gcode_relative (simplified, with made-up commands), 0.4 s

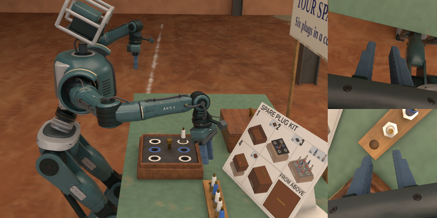R 525 -489 128, 18 -10 -98, -50 -87 0, 31. L 234 391 210, 0 1 -100, 1 -100 -1, 22. Base. Camera 347 -1848 841, 2 93 -36, 100 -1 1

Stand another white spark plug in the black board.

T1 G91 G1 X7.0 Y-24.9 Z-0.8
